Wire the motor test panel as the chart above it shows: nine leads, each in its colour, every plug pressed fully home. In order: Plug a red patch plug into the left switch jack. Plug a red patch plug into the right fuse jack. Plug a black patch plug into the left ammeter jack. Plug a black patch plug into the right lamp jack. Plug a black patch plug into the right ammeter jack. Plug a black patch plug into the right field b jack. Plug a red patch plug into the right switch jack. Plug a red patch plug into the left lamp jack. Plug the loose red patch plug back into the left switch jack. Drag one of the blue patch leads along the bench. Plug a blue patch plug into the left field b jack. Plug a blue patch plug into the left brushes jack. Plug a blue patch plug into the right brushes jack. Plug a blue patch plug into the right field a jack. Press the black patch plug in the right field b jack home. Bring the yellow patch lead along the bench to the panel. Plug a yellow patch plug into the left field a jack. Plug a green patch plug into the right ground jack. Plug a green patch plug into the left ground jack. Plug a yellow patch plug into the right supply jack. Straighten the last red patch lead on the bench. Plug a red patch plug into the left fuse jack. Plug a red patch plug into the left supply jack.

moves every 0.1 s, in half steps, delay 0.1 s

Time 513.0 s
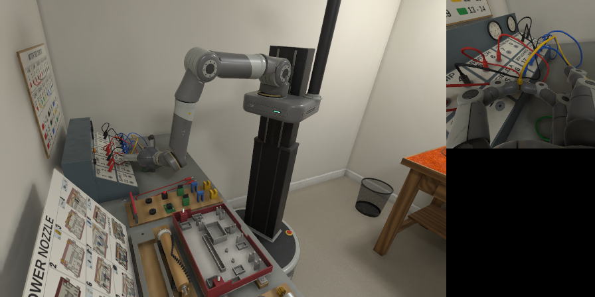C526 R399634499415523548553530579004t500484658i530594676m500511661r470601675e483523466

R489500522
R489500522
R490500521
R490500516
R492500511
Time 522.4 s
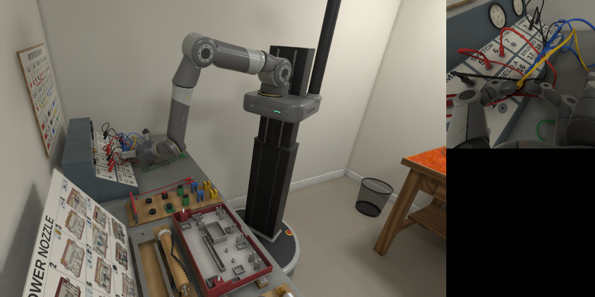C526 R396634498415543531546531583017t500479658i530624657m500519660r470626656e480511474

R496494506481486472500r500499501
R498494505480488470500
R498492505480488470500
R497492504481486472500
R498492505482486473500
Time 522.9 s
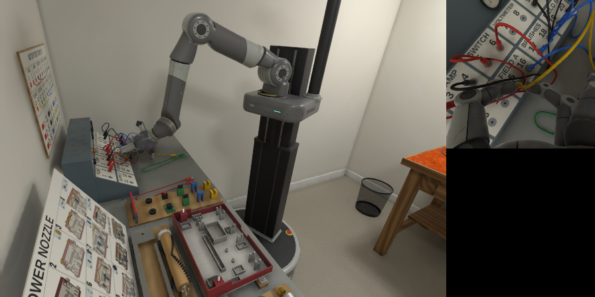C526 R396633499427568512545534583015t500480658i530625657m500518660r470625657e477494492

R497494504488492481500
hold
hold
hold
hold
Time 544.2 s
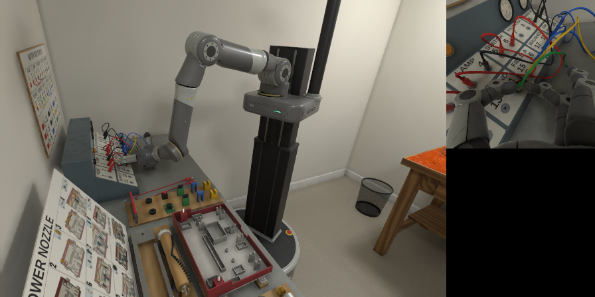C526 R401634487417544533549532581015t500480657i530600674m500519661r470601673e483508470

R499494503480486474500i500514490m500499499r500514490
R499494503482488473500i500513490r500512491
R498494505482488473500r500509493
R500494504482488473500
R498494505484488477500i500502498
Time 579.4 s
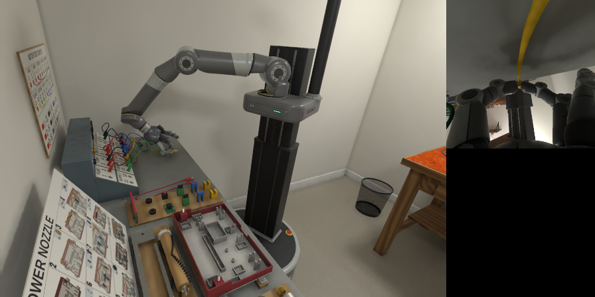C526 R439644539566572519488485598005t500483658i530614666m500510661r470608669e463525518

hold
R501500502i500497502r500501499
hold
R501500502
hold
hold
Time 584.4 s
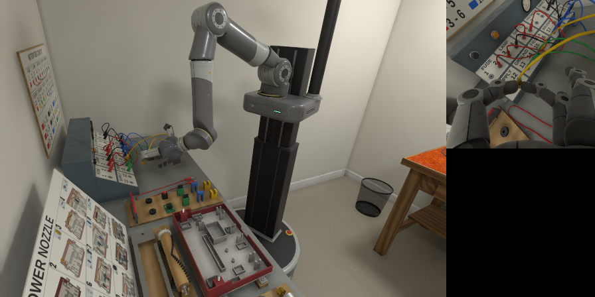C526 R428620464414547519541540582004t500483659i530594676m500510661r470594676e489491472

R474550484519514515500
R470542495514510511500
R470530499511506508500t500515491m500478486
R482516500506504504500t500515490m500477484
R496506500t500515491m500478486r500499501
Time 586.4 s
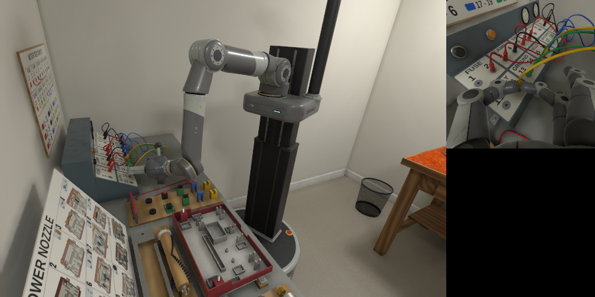C526 R415631464412530537546531583004t500483659i530593677m500510662r470594676e488515462

R496510497
R496508497
R496506497
R496508497t500510494i500501499m500484490r500501500
R497508499t500511494m500482489e494508505
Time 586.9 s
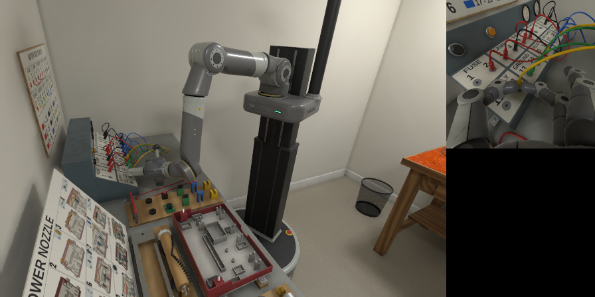C526 R414633463412530537546531583004t500484659i530593677m500510662r470594676e488517462

Rt500512493m500480487
Rt500514492m500478485
Rt500515491m500476483
Rt500516490m500475482
hold
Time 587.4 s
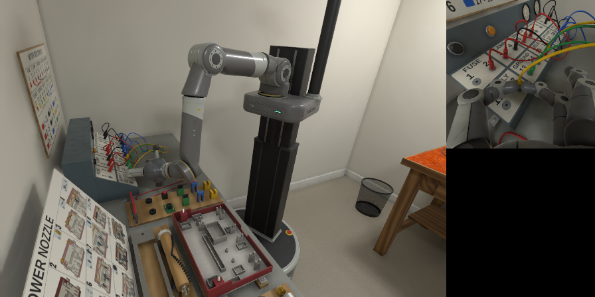C526 R414633463412530537546531583004t500484659i530594676m500510662r470595676e487518462

hold
hold
hold
R497506504
R496508505t500518488m500471479
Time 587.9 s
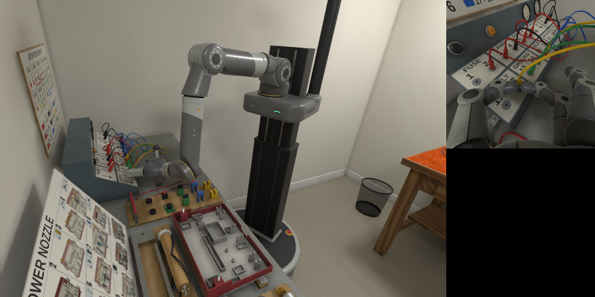C526 R414633463412530537546531583003t500484659i530594676m500510661r470595676e487518462

R495510507t500519487m500470477
R494512505
R494514505
hold
R496510502
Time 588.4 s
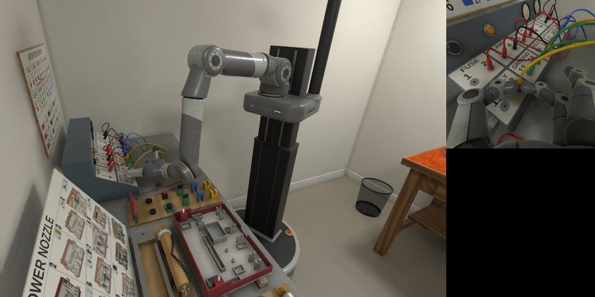C526 R413635464412530537546531583004t500484659i530594676m500510662r470595676e487519463

hold
hold
hold
hold
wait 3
R500502504t500513492m500479486
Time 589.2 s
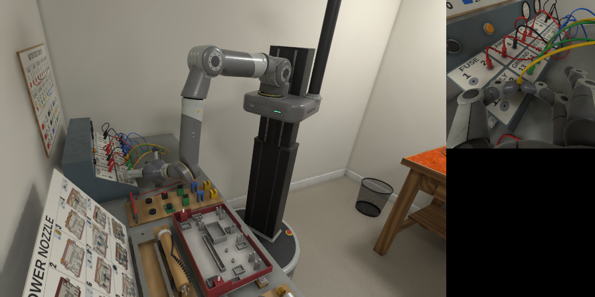C526 R413635464412530537546531583003t500484659i530594676m500510662r470595676e486520463

R500498504t500503498m500494497
R500498504t500499500m500501500
R500498504499500498500t500497500m500502500
R500496504493496490500t500496500m500504500
R499494503487490480500t500494500i500504498m500508500r500504498
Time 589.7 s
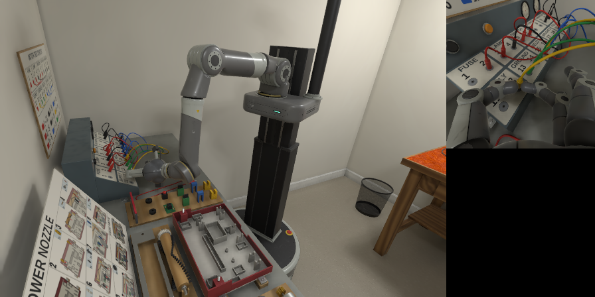C526 R413635464412531537546531583005t500483659i530594676m500511662r470595677e486519463

R497492504485488474500t500497500i500517491m500508499r500516491
R498494505482488473500t500499499i500520489m500505498r500520488
R499494503482488473500i500517490r500519488e476440568
R498494501485488474500i500516489m500500499r500514490
R497494504485488474500r500510492
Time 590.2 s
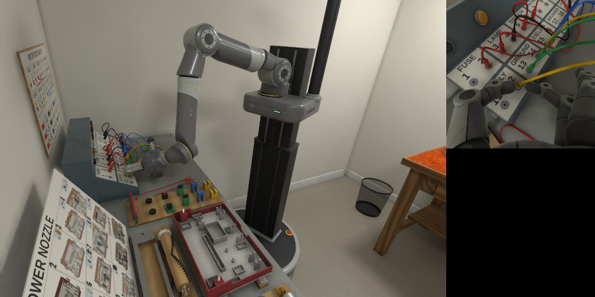C526 R413634465419554522545533583017t500479658i530612666m500519660r470612666e481503477

R497494504484488472500i500508493r500508494
R498494505484488472500i500503497
R497492504483490475500i500502498r500503498
R499496503489494483500i500505496
hold
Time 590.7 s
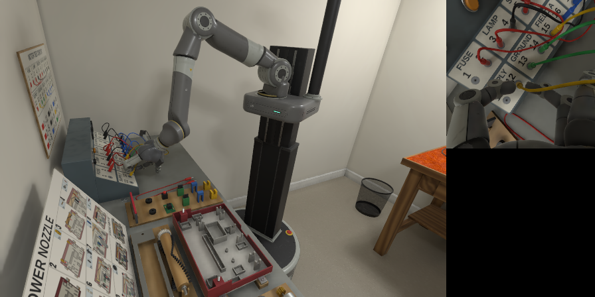C526 R413633465433574506545535582016t500479658i530621661m500519660r470625657e478490494

Ri500503497
hold
hold
hold
hold
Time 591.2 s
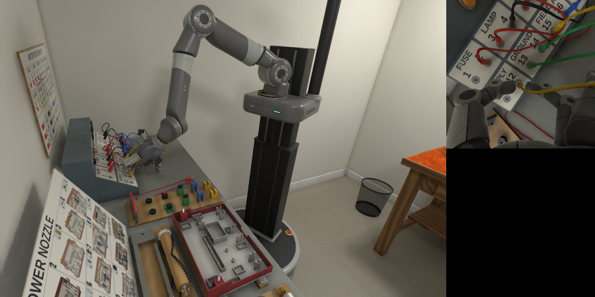C526 R413633465435576504545535582016t500479658i530625657m500519660r470625657e477489496

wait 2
R500498500
Rt500504500m500496500
Rt500505500m500495500
Rt500505500m500495500
Rt500504500m500495500
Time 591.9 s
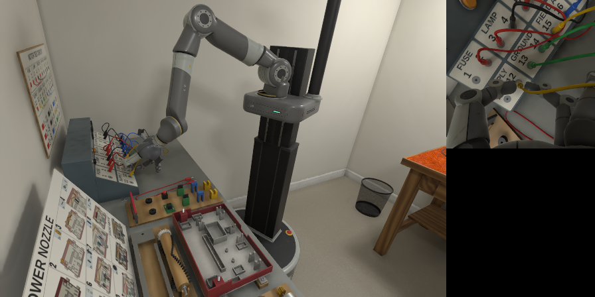C526 R413633465435576504545535582012t500481658i530625657m500516660r470625657e477489496

Rt500504500m500495500
Rm500495500
Rt500502498i500499501m500494497
Rt500510494i500494505m500483490r500496503
Rt500516489i500493506m500474482r500493506
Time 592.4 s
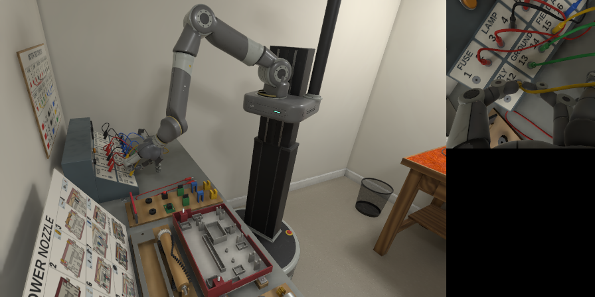C526 R413632465435576504545535582004t500484659i530625657m500512661r470625657e477489496

Rt500519488i500493506m500472480r500492507
Ri500492506r500492506
Rt500519487i500492506m500471479r500492506
Ri500492506r500492506
R498506501t500519487i500492505r500492505
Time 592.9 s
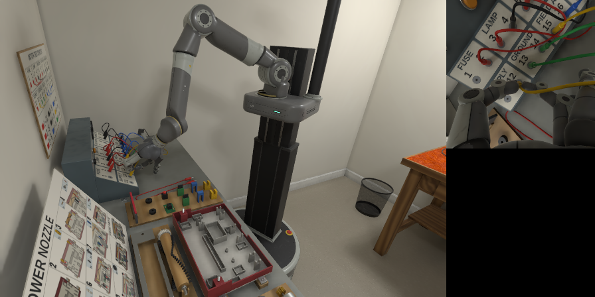C526 R413632465435576504545535582004t500485659i530614665m500512661r470614666e477489496

R496510497i500492505r500492505
R494516496i500492505r500496503
R491520496i500492504r500495503
R489522497
R489520497i500496502r500501499
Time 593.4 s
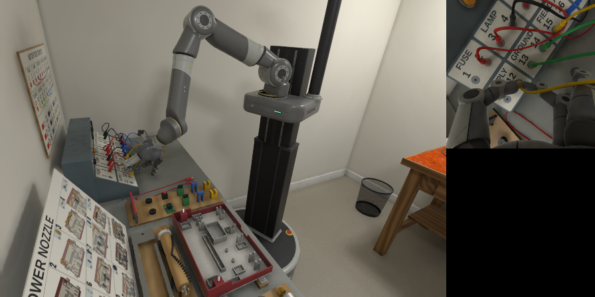C526 R412634465435575503545535582004t500485659i530603673m500512661r470607671e477491495

R492520497500500500500i500495502
hold
hold
hold
hold
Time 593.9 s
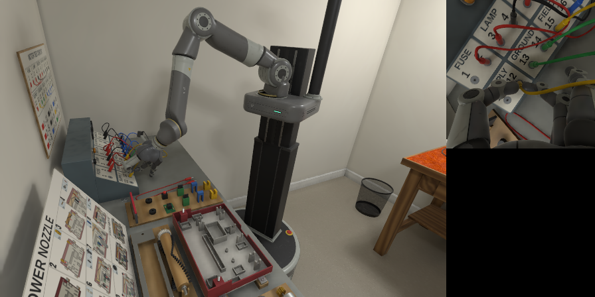C526 R412635464434575503544535583004t500485658i530595676m500512661r470602674e476492495

R496508500t500516490i500502499m500473482r500507496
R501502502t500507494i500514493m500486490r500509494
R501498502t500497499i500522487m500502497r500516489e498498505
R504498500t500493500i500520487m500508499
R513496495t500492501i500516489m500510500
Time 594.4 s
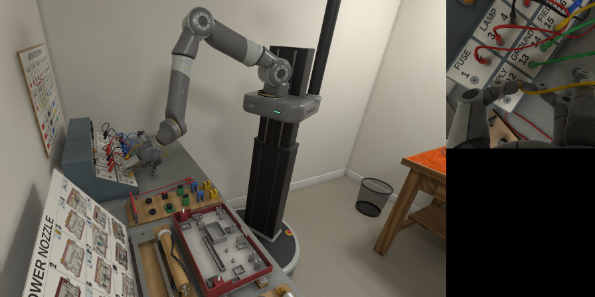C526 R412634465435576503545535582005t500484657i530610668m500512659r470611668e476491496

R524494490t500494500i500511491r500505496
R531494486t500497500i500507494m500503500r500505496
R539492484r500505496
R546490481i500505496m500499500r500505496
R554488479i500505496r500505495
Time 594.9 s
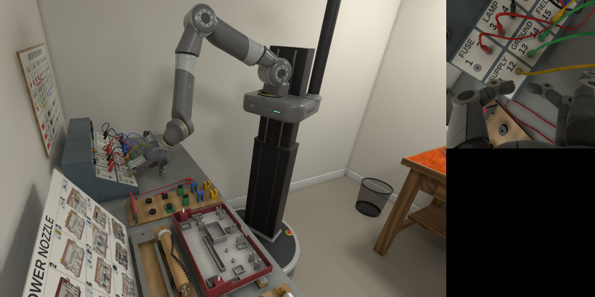C526 R420633461434575503544535582020t500477657i530620661m500521660r470620661e478489493

R558478482r500504496
R559466488i500503497r500504496e524466490
R558456495
R553448502
R546442506
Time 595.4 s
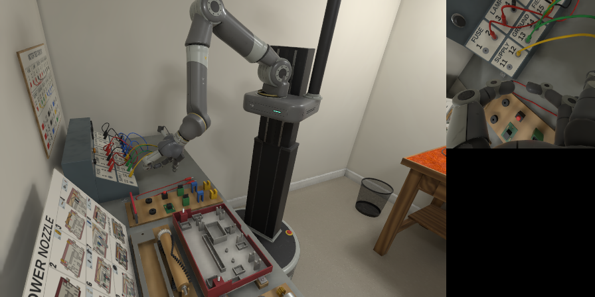C526 R437624458434575503544535582020t500477658i530624657m500520660r470621660e485480490

R537444510
R520466508r500505496
hold
hold
Rr500501499
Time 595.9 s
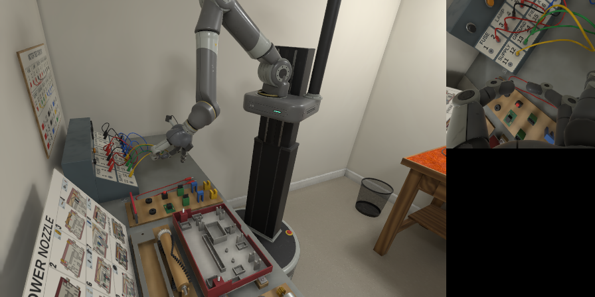C526 R443614460434575503544535582020t500477658i530625657m500520660r470625657e493469491

R501500502
hold
R501500502
hold
hold
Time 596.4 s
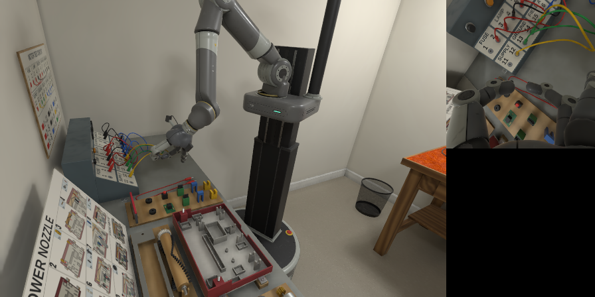C526 R443614460434575504545535582020t500477658i530625657m500520660r470625656e493469491

hold
hold
R503494501503490496500
R505488502506482495500
R507486505505474493500
R507488505507468492500e504478543
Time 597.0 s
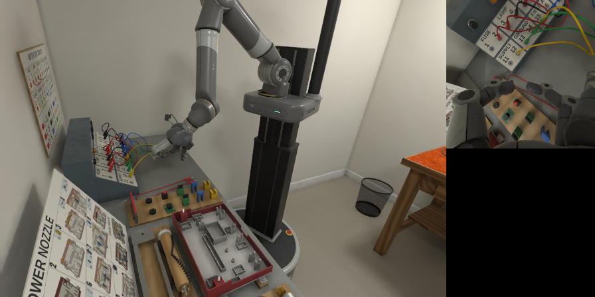C526 R444613460436577501540532586020t500477658i530625657m500520660r470625657e494467493

R508490507507466492500
R508492507507466492500
R510492506507464492500
R512492505508464494500
R513494507506466495500
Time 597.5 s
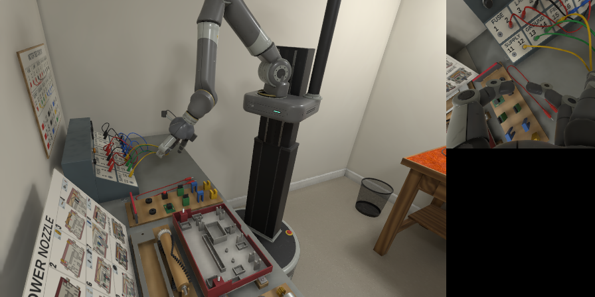C526 R446611461444582487512523597020t500477658i530625657m500520660r470625657e495462504

R512498510507466496500
R512498510507464496500
R512500510507464496500
R512500510506464499500
R513502509506464499500
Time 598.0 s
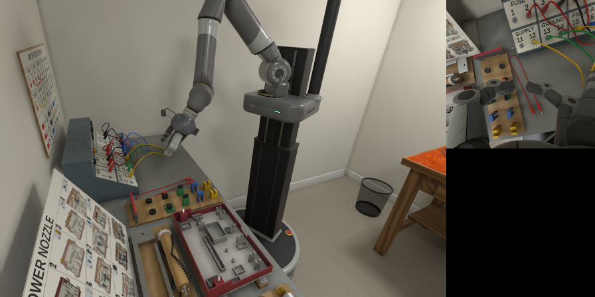C526 R450610463453585476479516596020t500477658i530625657m500520660r470625657e497459512

R513504512506464499500
R513506512507464501500
R514508511507466501500
R515510512507466501500
R515514512508464503500
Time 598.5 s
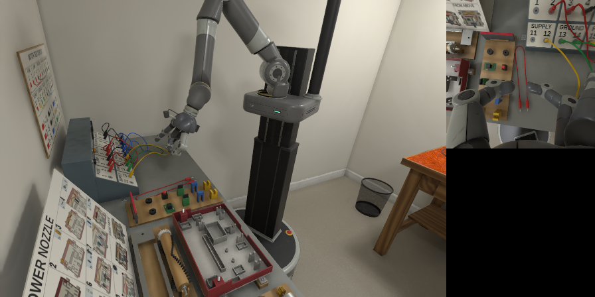C526 R454611466462587467447509584020t500477658i530625657m500520660r470625657e495459520

R516516514508464503500
R516518514508466503500
R516520514508466503500
R516522514508466503500
R516526514508466503500
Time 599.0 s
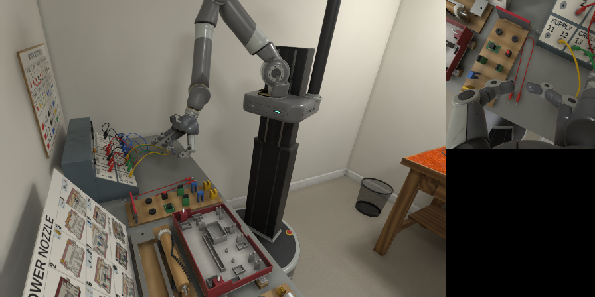C526 R459616470472589463421500561020t500477658i530625657m500520660r470625657e492462527

R515530517511466503500
R516534519511466503500
R515536517510466502500
R515538517512468501500
R514536513510470502500
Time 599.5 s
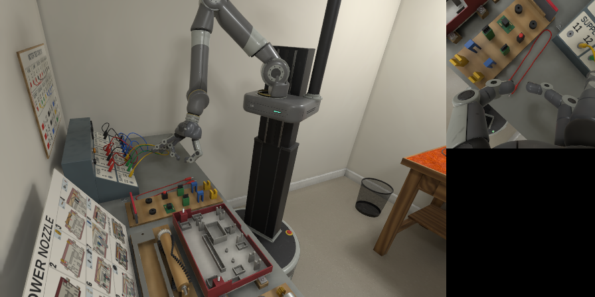C526 R463625474481591463405493531020t500477658i530625657m500520660r470625657e486468528

R511534508509476500500
R506530508506484499500
R505526506504488500500
R502514504
R500504500
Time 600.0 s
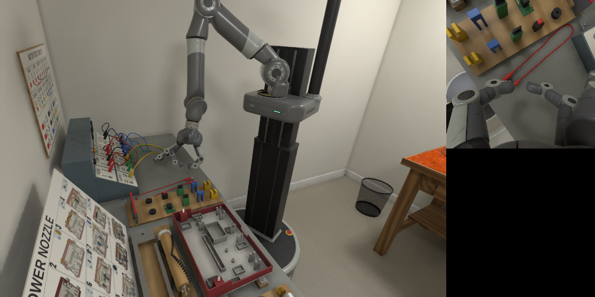C526 R466634477488594467401491510020t500477658i530625657m500520660r470625657e481474526

hold
hold
hold
hold
R499498498
hold
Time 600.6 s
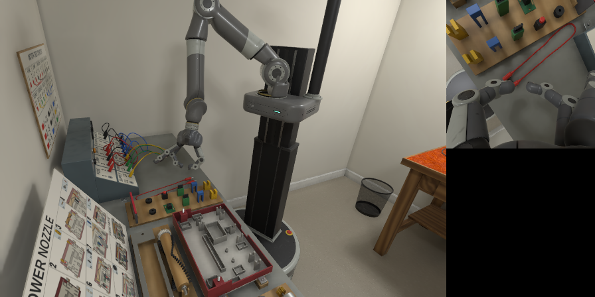C526 R466634477488594467401491510020t500477658i530625657m500520660r470625657e481474525

R499500498
hold
hold
R498522483500502500500
R495544464500506500500
R493554456500506500500
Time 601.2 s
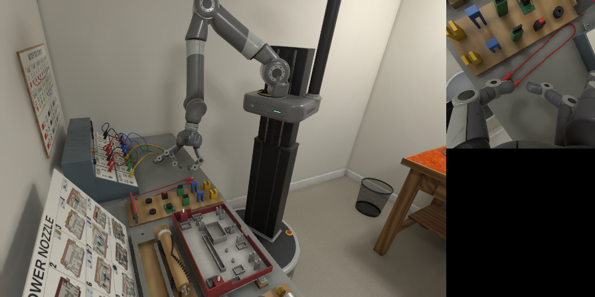C526 R466636476488594467401491511020t500477658i530625657m500520660r470625657e480476523

R493550461500506500500
R496540479
R499530494
R500524500
R500518500
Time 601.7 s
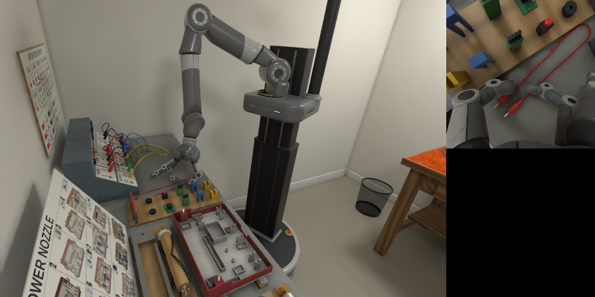C526 R465649468487594467401492515020t500477658i530625657m500520660r470625657e474487512

R500512500
R500508500
Rt500500501
hold
Rt500503501m500496500
Rt500504501m500495500
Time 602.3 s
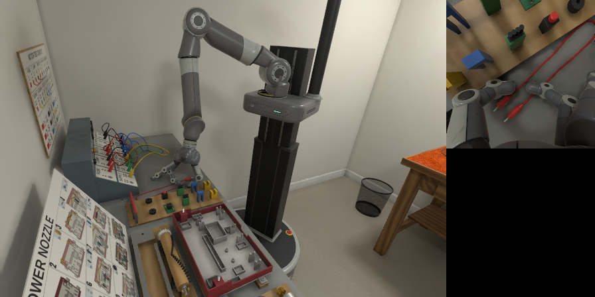C526 R465651468487594467401492515019t500478657i530625657m500520660r470625657e473490511

Rm500495500
Rt500503501m500495500
Rt500503501m500495500
Rm500495500
Rt500503501m500495500
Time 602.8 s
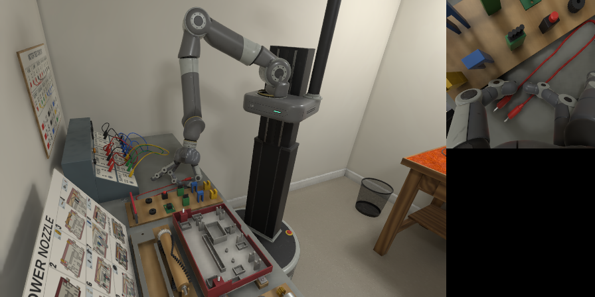C526 R465651468487594467401492515008t500482657i530625657m500514660r470625657e473490511

Rt500503501m500495500
Rt500503501m500495500
Rt500503501m500495500
Rt500504501m500494500
Rm500495499
